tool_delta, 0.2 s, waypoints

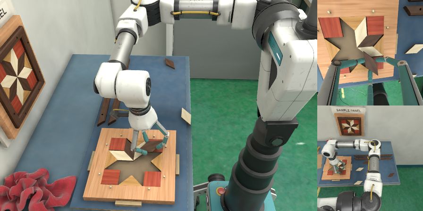R -44 739 567, 9 99 11, 60 -14 79, 39, tips 0 -25 199, 24 13 199, -22 13 199. Base. Camera 799, -1 70 72, 100 2 0

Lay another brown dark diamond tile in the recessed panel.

R493476504499500508485t500504499i490495497m509498498 B500500500
